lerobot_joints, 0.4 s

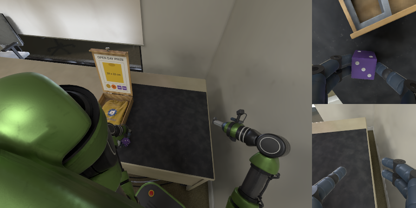R joints -8 8 126 52 -94 77, 563 -32 284, 69 33 -64, 43 -90 0, 62, tips 0 -40 145, 12 39 147, -12 39 147. L joints 60 -26 129 36 -83 118, 255 400 44, 0 0 -100, 100 -6 0, 35, tips 0 26 145, 12 -27 146, -12 -26 146. Torso joints 586. Base. Head 35 52. Camera 94 44 842, 51 36 -78, 58 -81 0
{"right_j1.pos": -8.1, "right_j2.pos": 7.9, "right_j3.pos": 125.9, "right_j4.pos": 52.4, "right_j5.pos": -94.4, "right_j6.pos": 77.4, "right_grip.pos": 49, "right_thumb_x.pos": 0.0, "right_thumb_y.pos": -40.2, "right_thumb_z.pos": 145.4, "right_index_x.pos": 11.5, "right_index_y.pos": 38.9, "right_index_z.pos": 146.8, "right_middle_x.pos": -11.5, "right_middle_y.pos": 38.6, "right_middle_z.pos": 146.5, "left_j1.pos": 60.5, "left_j2.pos": -26.4, "left_j3.pos": 128.6, "left_j4.pos": 35.5, "left_j5.pos": -83.3, "left_j6.pos": 118.0, "left_grip.pos": 28, "left_thumb_x.pos": 0.0, "left_thumb_y.pos": 25.8, "left_thumb_z.pos": 144.5, "left_index_x.pos": 11.5, "left_index_y.pos": -26.5, "left_index_z.pos": 146.2, "left_middle_x.pos": -11.5, "left_middle_y.pos": -26.2, "left_middle_z.pos": 146.3, "t1.pos": 585.8, "forward.pos": 0.0, "left.pos": 0.0, "turn_left.pos": 0.0, "pan.pos": 35.4, "tilt.pos": 51.6}

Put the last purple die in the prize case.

{"right_j1.pos": -8.1, "right_j2.pos": 7.9, "right_j3.pos": 125.9, "right_j4.pos": 52.4, "right_j5.pos": -94.4, "right_j6.pos": 77.4, "right_grip.pos": 49, "right_thumb_x.pos": 0.0, "right_thumb_y.pos": -40.2, "right_thumb_z.pos": 145.7, "right_index_x.pos": 11.5, "right_index_y.pos": 39.3, "right_index_z.pos": 146.9, "right_middle_x.pos": -11.5, "right_middle_y.pos": 39.0, "right_middle_z.pos": 146.6, "left_j1.pos": 60.7, "left_j2.pos": -25.8, "left_j3.pos": 132.7, "left_j4.pos": 35.3, "left_j5.pos": -86.6, "left_j6.pos": 121.8, "left_grip.pos": 16, "left_thumb_x.pos": 0.0, "left_thumb_y.pos": 14.7, "left_thumb_z.pos": 141.4, "left_index_x.pos": 11.5, "left_index_y.pos": -17.4, "left_index_z.pos": 144.4, "left_middle_x.pos": -11.5, "left_middle_y.pos": -16.9, "left_middle_z.pos": 144.4, "t1.pos": 585.9, "forward.pos": 0.0, "left.pos": 0.0, "turn_left.pos": 0.0, "pan.pos": 35.3, "tilt.pos": 51.6}
